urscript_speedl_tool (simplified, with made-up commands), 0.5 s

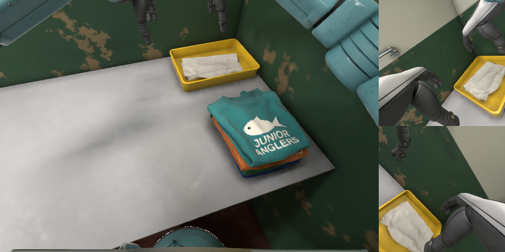R 84 228 540, 16 97 16, -22 -12 97, 82, tips 15 -2 124, 21 95 126, 4 95 126. L -107 228 481, 16 97 16, -3 16 -99, 81, tips 15 1 125, 22 -95 126, 4 -95 126. Base. Head 0 56. Camera 460, 0 83 56, 100 0 0

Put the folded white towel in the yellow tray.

right: speedl(in_tool([0.004, -0.001, -0.002, 0.00, 0.01, 0.00]), a=5)
right: rq_move(8)
right: set_thumb([0.000, -0.003, 0.000])
right: set_index([0.000, 0.002, 0.000])
right: set_middle([0.000, 0.002, 0.000])
left: speedl(in_tool([-0.004, 0.003, -0.003, 0.00, 0.00, 0.00]), a=5)
left: rq_move(7)
left: set_thumb([0.000, 0.003, 0.000])
left: set_index([-0.002, -0.003, 0.000])
left: set_middle([0.000, -0.005, -0.002])
set_base([-0.001, -0.001, 0.002])
set_head([0.00, 0.00])
